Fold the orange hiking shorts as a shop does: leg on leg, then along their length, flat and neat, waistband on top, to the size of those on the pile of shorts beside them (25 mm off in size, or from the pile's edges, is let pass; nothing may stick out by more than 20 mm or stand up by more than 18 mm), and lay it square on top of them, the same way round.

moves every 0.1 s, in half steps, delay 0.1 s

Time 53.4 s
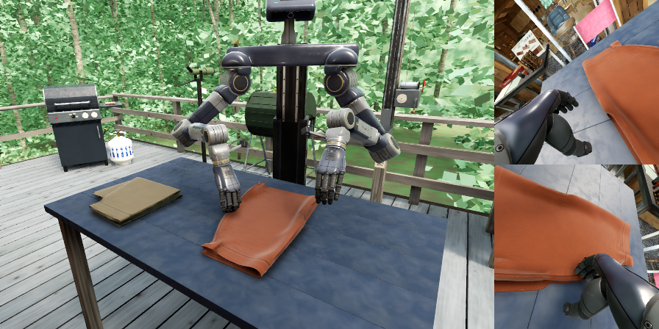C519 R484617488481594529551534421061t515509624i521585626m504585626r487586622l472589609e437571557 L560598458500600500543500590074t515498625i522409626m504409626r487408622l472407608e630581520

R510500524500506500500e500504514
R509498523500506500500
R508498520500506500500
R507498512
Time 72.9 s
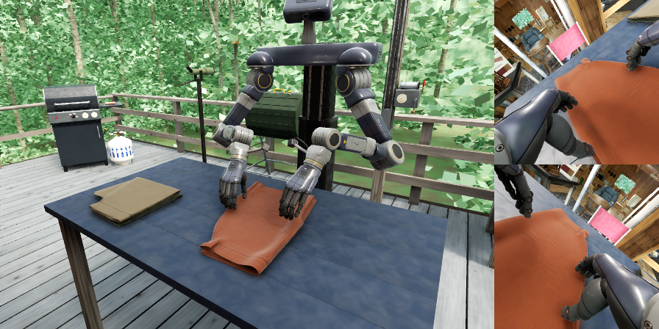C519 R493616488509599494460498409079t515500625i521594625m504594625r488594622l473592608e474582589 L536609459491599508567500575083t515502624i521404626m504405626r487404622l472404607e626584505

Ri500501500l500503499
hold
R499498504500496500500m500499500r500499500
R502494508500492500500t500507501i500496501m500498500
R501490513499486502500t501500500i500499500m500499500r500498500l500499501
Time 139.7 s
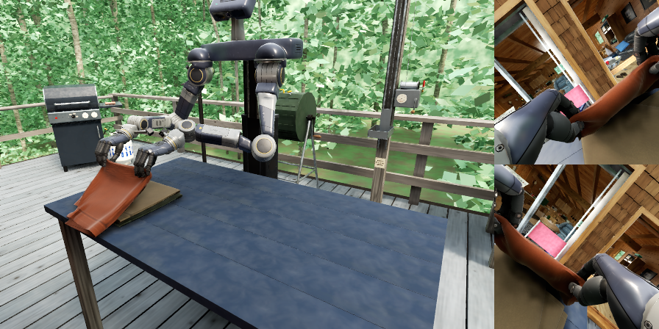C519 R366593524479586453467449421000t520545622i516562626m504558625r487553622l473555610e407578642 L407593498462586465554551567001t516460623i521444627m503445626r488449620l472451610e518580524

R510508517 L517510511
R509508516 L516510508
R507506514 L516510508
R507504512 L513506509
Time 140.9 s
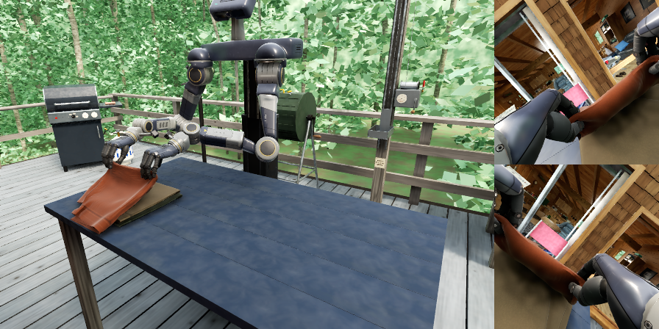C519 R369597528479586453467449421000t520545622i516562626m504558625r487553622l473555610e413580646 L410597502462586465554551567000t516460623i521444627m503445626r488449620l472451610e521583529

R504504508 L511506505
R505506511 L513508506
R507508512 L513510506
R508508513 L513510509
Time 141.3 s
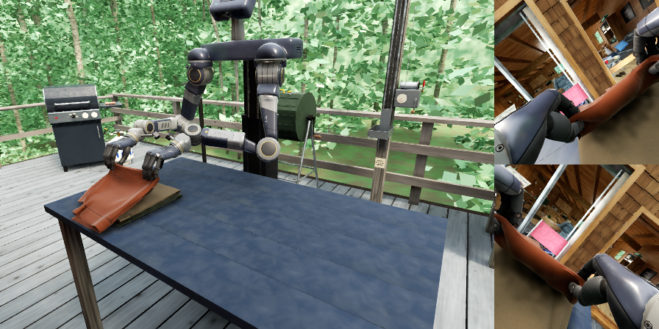C519 R370599530479586453467449421000t520545622i516562626m504558625r487553622l473555610e415581647 L411599504462586465554551567000t516460623i521444627m503445626r488449620l472451610e522584531

R510508514 L513510509
R509510516 L515512510
R510512514 L517512511e512504511
R512510515 L517512511
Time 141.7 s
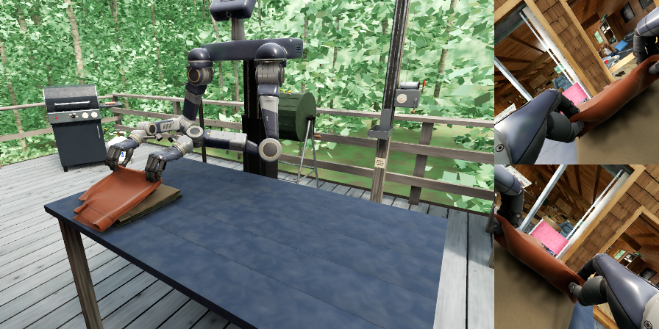C519 R372602532479586453467449421000t520545622i516562626m504558625r487553622l473555610e418582649 L413601506462586465554551567001t516460623i521444627m503445626r488449620l472451610e524585534

R510510517 L517514511498498499500
R510512517 L515514513
R512512518 L517514514
R513510516499500497500 L517514514
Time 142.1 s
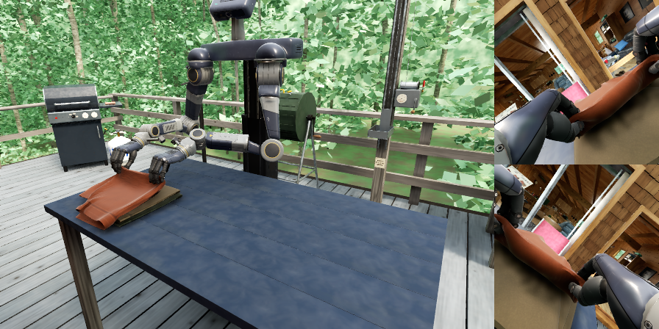C519 R374605535479586453467449421000t520545622i516562626m504558625r487553622l473555610e422582652 L415605509463585464554552566001t516460623i521444627m503445626r488449620l472451610e526586537

R512510515 L517512514
R510510517 L515512513
R510510517 L515512513
R512508515 L515512513
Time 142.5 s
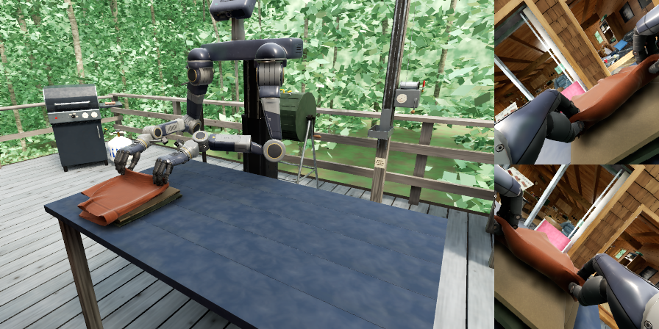C519 R376608539481586453466449421000t520545622i516562626m504558625r487553622l473555610e423582655 L417608512462585464554552566001t516460623i521444627m503445626r488449620l472451610e529588543

R512508515 L515510510
R510506514 L515508510
R508506513 L513508509
R507504512 L512506508
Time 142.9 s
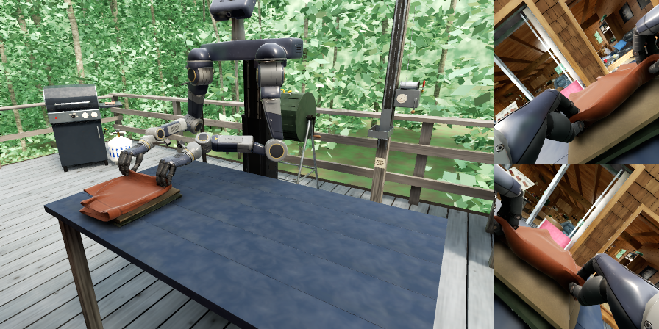C519 R378610541481586453466449421000t520545622i516563626m504558625r487553622l473555610e425581658 L419610515462585464554552566001t516460623i521444627m503445626r488449620l472451610e531589549

R506502509 L512506508
R507502507 L510504507
L508502503
R502498504
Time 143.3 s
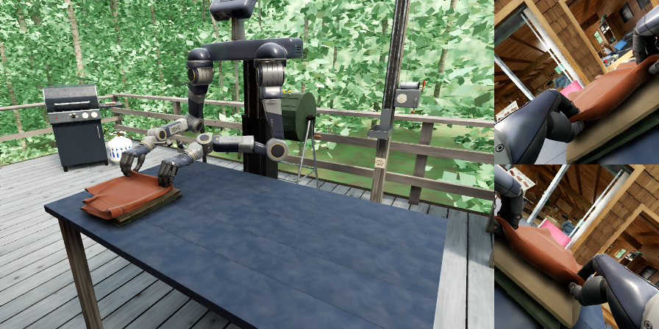C519 R379611543481586453466449421000t520545622i516562626m504558625r487553622l473555610e426581660 L420611516462585464554552566001t516460623i521444627m503444626r488449620l472451610e532589552

hold
hold
L507502500
R503500502 L511504502
R507500504502502501500e501498503 L511504502503498499500
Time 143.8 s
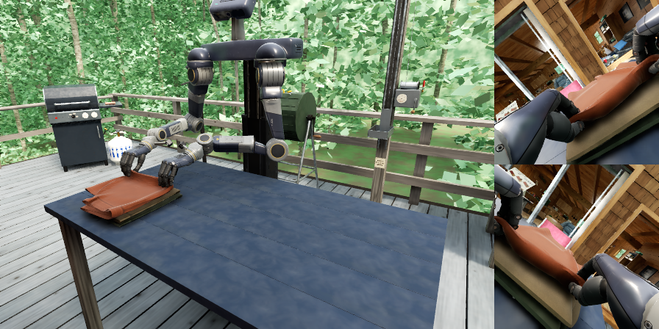C519 R379611543481586453466449421000t520545622i516562626m504558625r487553622l473555610e426580660 L420611517462585464554552566001t516460623i521444627m503444626r488449620l472451610e533589551

R507500504 L511502502t504465481
R507500504 L512502503
R509502504500500500500e498498506 L514504504
R509502504e496496507 L514506504
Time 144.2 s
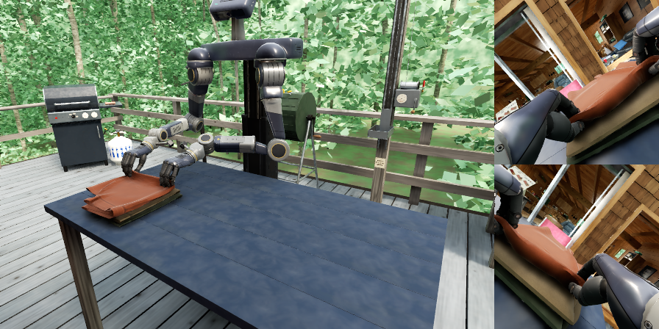C519 R380612544480586454466449421000t520545622i516563626m504558625r487553622l473555610e427580661 L421611518462585464554552567001t516460624i521443627m503444626r488448620l472451610e534589549

R508502503e497498505 L512506503503500499500
R508500503e498498503 L512504503
R508500503502500501500e498498503 L511504502
Re499498502
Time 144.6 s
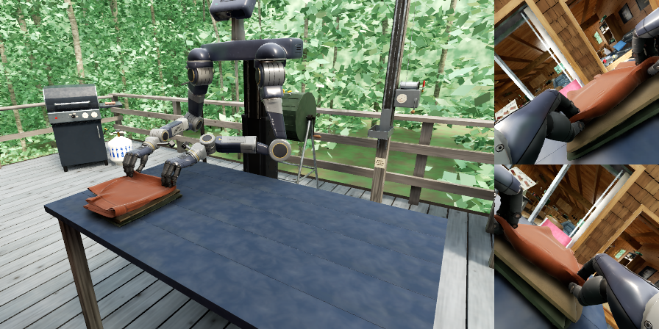C519 R382612544480586454467449420000t520545622i516563626m504558625r487553622l473555610e426579662 L422612518462585465554552567001t516460624i521443627m503444626r488448621l472451610e535588545

hold
hold
hold
R501498498t499522489i504479492m500493497 L506504499t503468484i499523490m501513494l500499500
R501498496t498519491i504480493 L504502498t501481492i499514494m501507496r500498500l500496500
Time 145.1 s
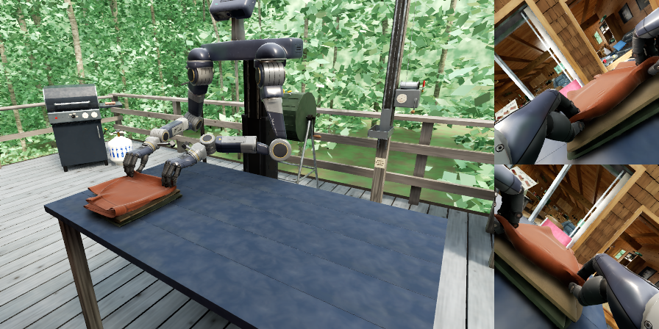C519 R382612544479586454467449420000t520545622i516563626m504558625r487553622l473555610e425579662 L423612518462585465554552567001t516460624i521443627m503444626r488448621l472451610e535588545

R501498496t497513495i503483495m500495498r500501500l500501500 L502502497t500498499i500503498m501500498r500494501l499487501
R502498497t495499500i502492498m500500499r500505500l500505500 L503500495t499504501i501499499m501498499l500491500
R502496497t494490502i502497499m500502500r500507500l500505499 Lt499508501i501496499m501496499r500492501l500490500
R503496495t493489502i502499499m500503500r500507500l500507500 L502498497i501497499r500495500l501496499
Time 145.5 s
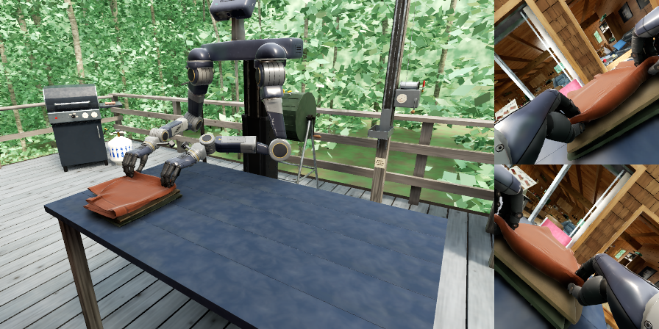C519 R381612543479586454467450420004t521542623i520562626m504559625r487556622l473558610e425579662 L422612518462586465554551567007t516464625i521442626m504442626r488443621l472441610e535588545

R503496495498500499500t494489501i501501499m501504501r500506500l500507500 L499498497t499507500i501495499m501494500r500495500l501494499
Rt496491500i501503499 L500496500t499505499m500496500
Rt498493500i500504500m500504500r500504500l500505500 Lt500505499i500496500m500496500r500496500l500495500
R503496499t500497500i500504500m500503500r500504500 Li499496501m500497500r500496500l500496500
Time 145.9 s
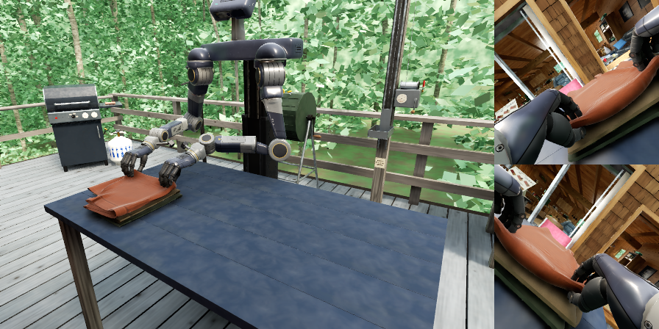C519 R381612543480586454467449420019t514528624i522563625m504563626r487563622l473565609e425579661 L422612517462586465554551567020t515471624i522437625m504436625r488437621l473435609e535588546

Rt501499500i499504500m500504500r500504500l500504500 L502498501m500497500r500496500l500496500
Rt501498500i500504500m500504500r500504500l500504500 Lt500503500i500495500m500495500r500495500l500495500
R503498499t501497500i500504500m500504500r500504500l500505500 L500498500l500496500
Ri500503500m500503500 L502498501r500497500l500497500
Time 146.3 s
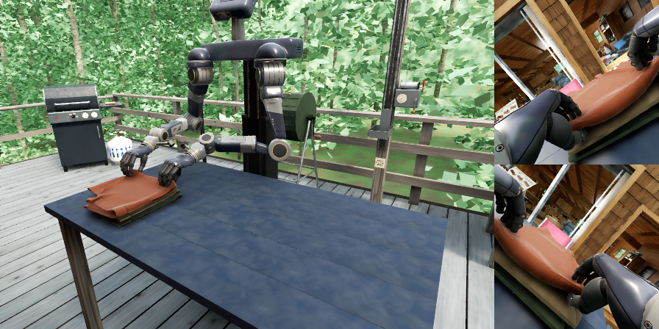C519 R381611542480586454467449420027t514526624i521568625m504568625r487568622l473570609e425579661 L422611517462586465554551567028t515475624i521432625m504432625r488431621l473430609e535588546

R503498502m500502500 L505498503
R507498504i500501500r500501500l500501500 L507498504t500501500i500499500m500499500r500499500l500499500
R511498509m500501500 L509500508
R513498513t500499500i500501500r500501500l500501500 L512500515t500501500r500499500l500499500
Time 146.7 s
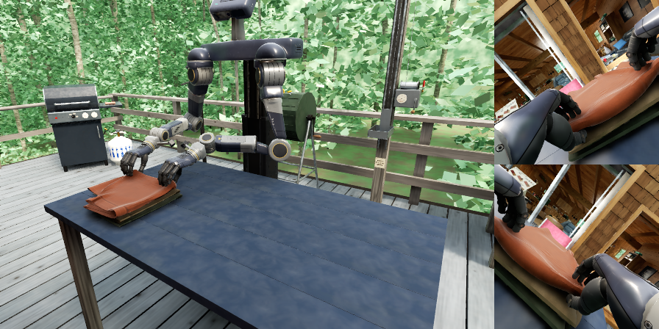C519 R382611543480586454467449420031t515524624i521570625m504570625r487570622l473573609e425579661 L423611518462586465554551567031t515476624i521430625m504430625r488429621l473427609e535588546

R515500517e502492518 L514498519
R515500520m500501500e499488523 L515498520t500501500i500499500l500499500
R515500520e496484524 L517500518
R515500520t500499500i500501500r500501500l500501500e492482523 L515500520t500501500m500499500l500499500
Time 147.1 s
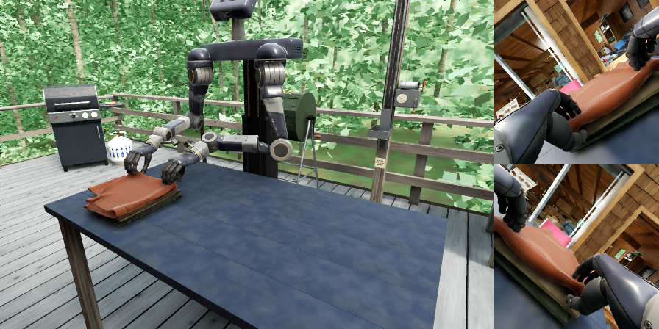C519 R385611547480586454466449421033t515523624i521571625m504571626r487571622l473573609e426578665 L425611522462586465554551567033t515477624i521429625m504429625r488428621l473427609e537587542

R515498520501500498500e487480523 L515500517
R515498517m500501500e484480520 L515500517501498498500r500499500
R513498516501500498500e484480520 L515498517
R515498517501500498500t500499500i500501500r500501500l500501500e485480519 L514498519502500497500t501501500i500499500l500499500
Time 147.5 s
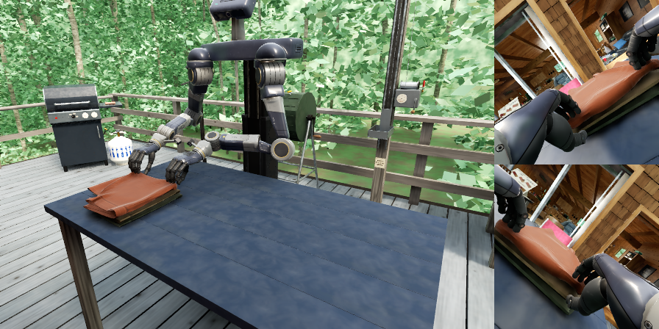C519 R388611551480587454466450420035t515522624i521572625m504572626r487572622l472574609e424574671 L428611526463586465553550568034t514478624i521428625m504428625r488428622l473426609e538586539

R515498517504500498500e485480519 L514498519
R515498517e484480516 L515496517504500498500t500501500m500499500r500499500
R513496516503500499500e486480517 L513496516
R513496516504500498500t501499500m500501500r501501500l500501500e487480515 L513496516503500499500t500501500i500499500l500499500
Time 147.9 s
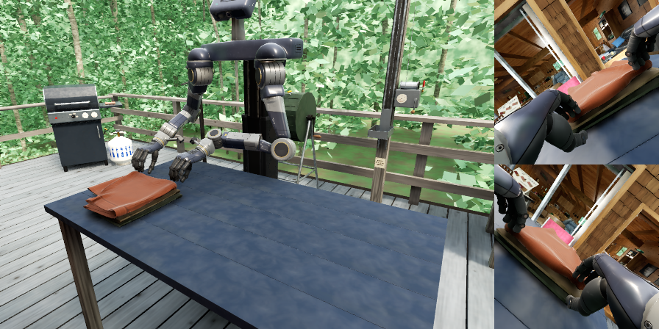C519 R390611555481588456465452419036t514521624i521573625m504572626r487573622l472575609e421569675 L431611530464588467554548569036t515478624i521428625m504427625r488427622l472425609e538586538

R513496516e488482514 L512496515504500498500
R513496513504500498500t500498500i500502500m500502500r500502500l500502500e489484512 L511494512t500502500i500498500m500498500r500498500l500498500
R511492512505500496500t500498500e479480510 L510492514505500496500
R509488511506500494500t500497500i500503500m500502500r500502500l500502500e467472507 L511490512506502494500t500503500i500498500m500498500r500498500l500497500
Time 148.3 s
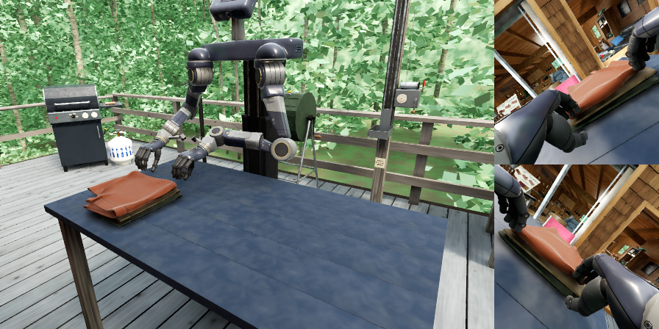C519 R393610558483589458464455418038t515520624i521574625m504574626r488574622l472576609e419565678 L433610533466589469555545570038t515480624i521426625m504426625r488426622l472424609e539585537

R509486511509500494500 L509486511508500496500l500498500
R508482510509500494500t500497500i500502500m500503500r500502500l500502500 L508482510509500494500t500503500i500498500m500498500r500498500l500498500
R508478510506500494500l500502500 L509478508509500494500
R508476510506500494500t500498500i500502500m500503500r500503500l500503500e463464502 L509476508506500494500t500503500i500497500m500497500r500497500l500498500
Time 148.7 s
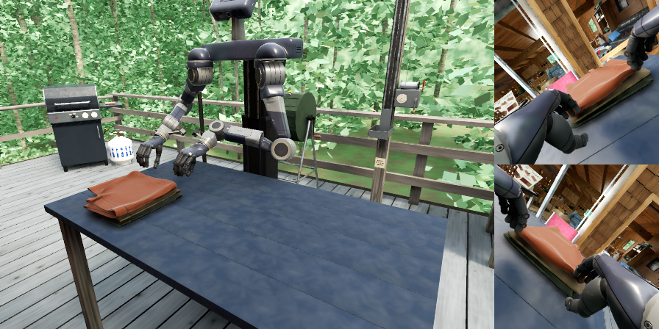C519 R394607561487592464462462416044t515517624i521576625m504576626r488576622l472578609e411559679 L435607535470592475557538573043t515482624i521424625m504424625r487424622l472421609e538586538

R509474508508498496500e460462499 L509474508506500494500m500498500
R509472508508498496500t500498500i500502500m500502500r500503500l500502500e465466498 L506472509508500496500t500502500i500498500m500498500r500498500l500497500
R506470509506500494500i500502500e468466498 L507470507506500494500l500498500
R504470508506500494500t500497500i500502500m500502499r500502500l500502500e468464498 L507470507505500496500t500502500i500498500m500498500r500498500l500498500
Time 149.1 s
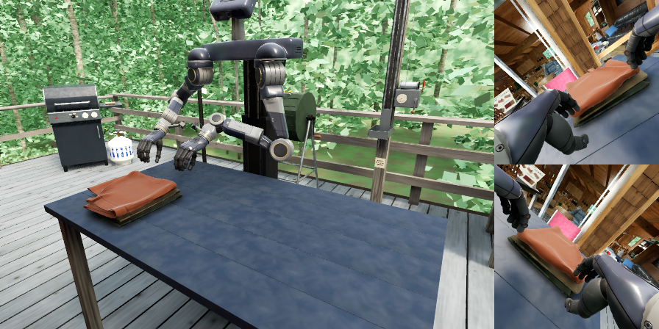C519 R396601563491595469461468414048t515515624i521578625m504579626r488579622l472581609e404551679 L436601537473594481559532575048t515485624i521422625m504421625r487421622l472419609e537587543

R506470506507500497500t500498500i500502500e467462495 L507470504505500496500
R507472504507500497500m500501500 L507472504505500496500
R505484503 L505484503504500498500
hold
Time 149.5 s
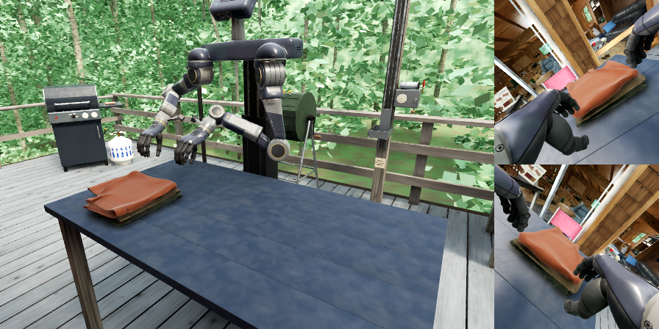C519 R396595564494596473461473412052t515513624i521580625m504581625r488581622l472583610e397543678 L437595539476596484560527576051t515486624i521420625m504420625r487419622l472418609e535589550

hold
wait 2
L503500499
hold
hold
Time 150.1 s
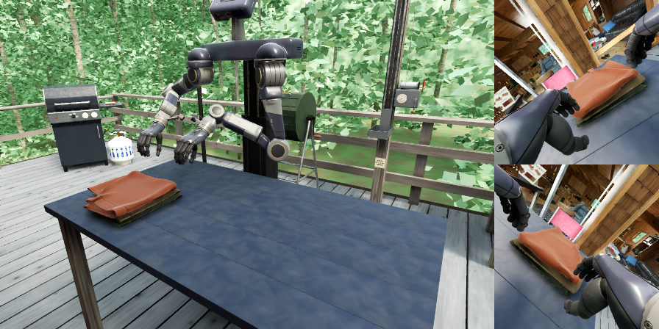C519 R396595564494596473460473412052t515513624i521580625m504581625r488581622l472583610e396542678 L437595539476596485560527576052t515486624i521420625m504420625r487419622l472418609e534589551

L503498499
Re519524503
Re540548508
Re549554506
Re551554503
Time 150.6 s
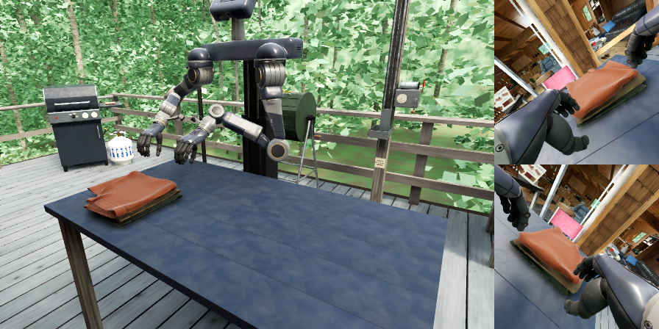C519 R397595564494596473460473412052t515513624i521580625m504581625r488581622l472583610e401548679 L437595538476596485560527576052t515486624i521420625m504420625r487419622l472418609e534589551

Re553554500
Re555554494
R498498499e540540491
R493498496502496501500
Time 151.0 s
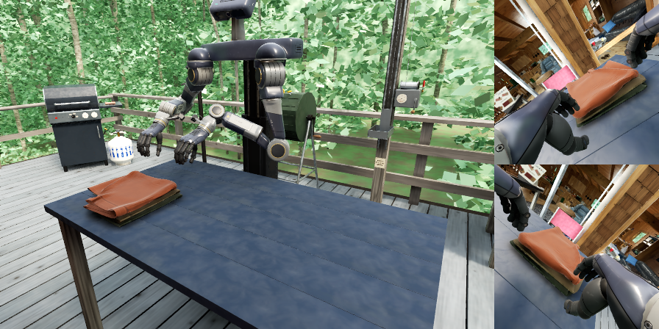C519 R397595564494596473460473412052t515513624i521580625m504581625r488581622l472583610e413560679 L437595538476596485560527576052t515486624i521420625m504420625r487419622l472418609e534589551

R487496494504492501500
R481496492504490501500
R479494488504488501500
R477494487506488502500
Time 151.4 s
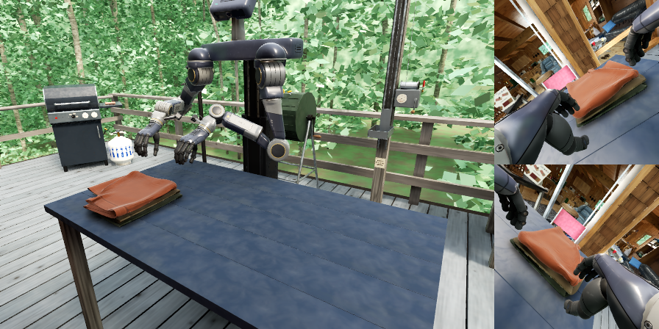C519 R394595563495597475465475410052t515513624i521580625m504581625r488581622l472583610e408558677 L437595538476596485560527576052t515486624i521420625m504420625r487419622l472418609e534589551

R476494486506486502500
R474494485506486502500
R471496485508484503500e440442474
R469496482508482503500
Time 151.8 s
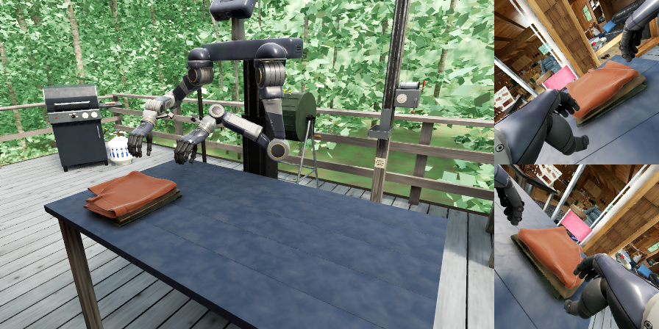C519 R388594560497598480475480405052t515513624i521580625m504581625r488581622l472583610e396549673 L437595538476596485560527576052t515486624i521420625m504420625r487419622l472418609e534589551

R467496480509482501500
R468496479509482501500
R468496476508480503500
R468496476509480504500
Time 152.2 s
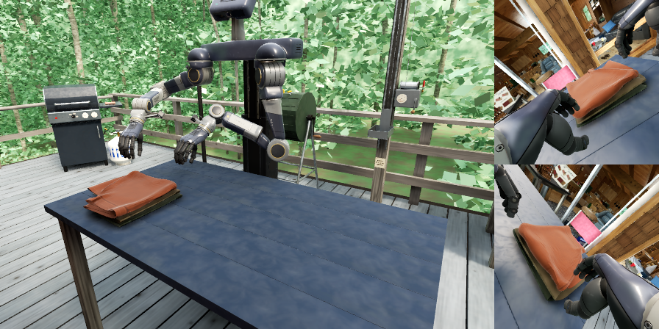C519 R380593555498599486489486402052t515513624i521580625m504581625r488581622l472583610e384536665 L437595538476596485560527576052t515486624i521420625m504420625r487419622l472418609e534589551

R468498476511480502500
R470498473509480501500
R471498471511478502500
R472498469509478504500e479492445
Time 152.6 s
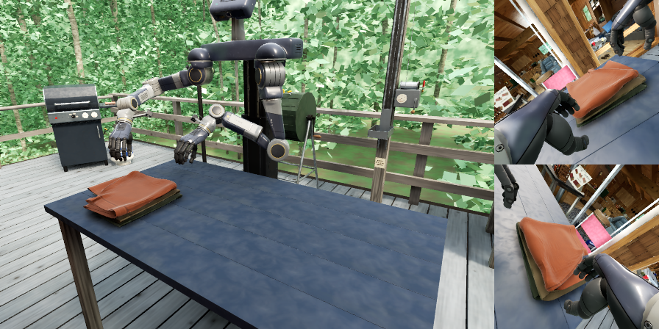C519 R372593550498600493505493400052t515513624i521580625m504581625r488581622l472583610e378531655 L437595538476596485560527576052t515486624i521420625m504420625r487419622l472418609e534589551

R474500471508478506500
R476502472507478507500
R476504472507480507500
R477506473507480507500
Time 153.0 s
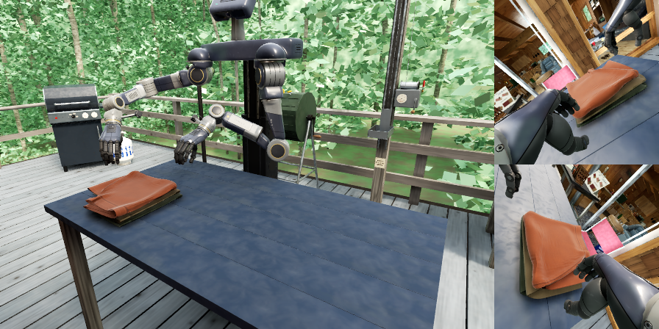C519 R366593543495600500522501402052t515513624i521580625m504581625r488581622l472583610e374531643 L437595538476596485560527576052t515486624i521420625m504420625r487419622l472418609e534589551

R478506471506480506500
R480508472506480506500
R483508474506482506500
R482508476506484506500e499496448
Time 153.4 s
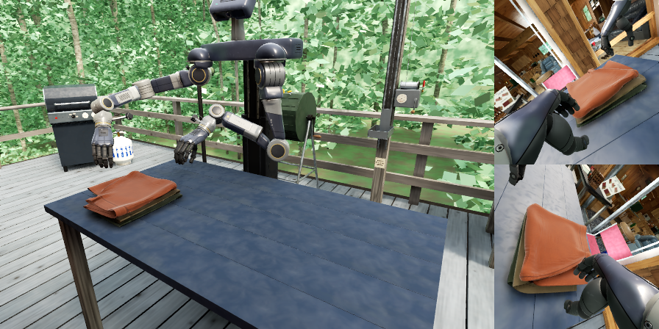C519 R360595537490599503537507407052t515513624i521580625m504581625r488581622l472583610e373532632 L437595538476596485560527576052t515486624i521420625m504420625r487419622l472418609e534589551

R483508479507484504500e500494450
R485508480507484504500e504498452
R487508479504486505500e504500455
R490506483504488505500
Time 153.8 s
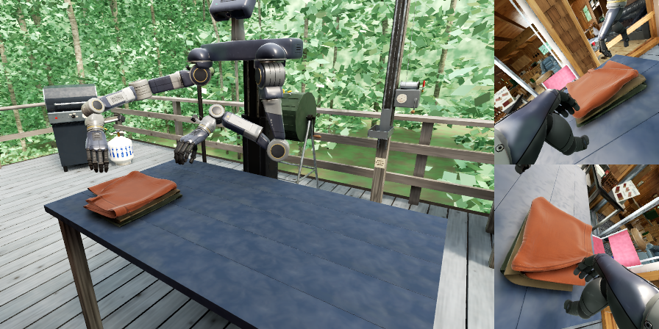C519 R356597532486599507548512413052t515513624i521580625m504581625r488581622l472583610e373531621 L437595538476596485560527576052t515486624i521420625m504420625r487419622l472418609e534589551

R491506484504490505500
R495504487503492502500
R497502491502494501500
hold
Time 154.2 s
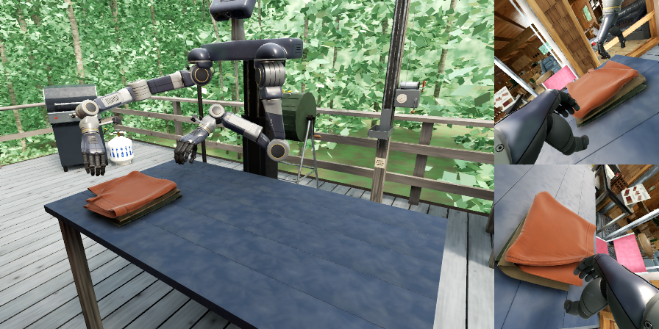C519 R353599528483598508555516418052t515513624i521580625m504581625r488581622l472583610e374531613 L437595538476596485560527576052t515486624i521420625m504420625r487419622l472418609e534589551

R502500501
hold
hold
R503498499
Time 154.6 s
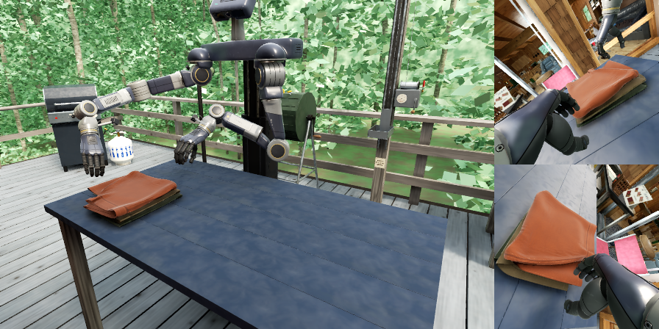C519 R353599527483598508556516418052t515513624i521580625m504581625r488581622l472583610e375531612 L437595538476596485560527576052t515486624i521420625m504420625r487419622l472418609e534589551

Le497498486
Le494494469
Le490492457
L504500501e485490447
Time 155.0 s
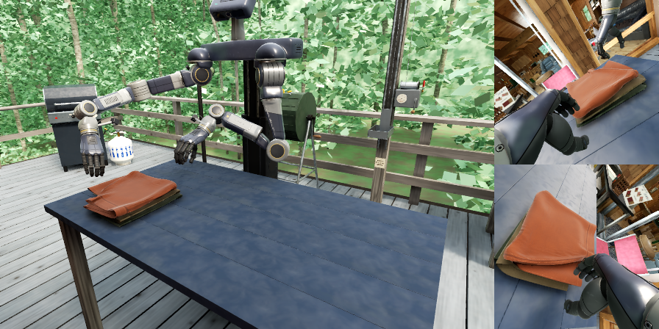C519 R353599527483598508556516418052t515513624i521580625m504581625r488581622l472583610e375531612 L437595538476596485560527576052t515486624i521420625m504420625r487419622l472418609e534588547

Le482484437
Le478478432
Le474472432
Le469468431
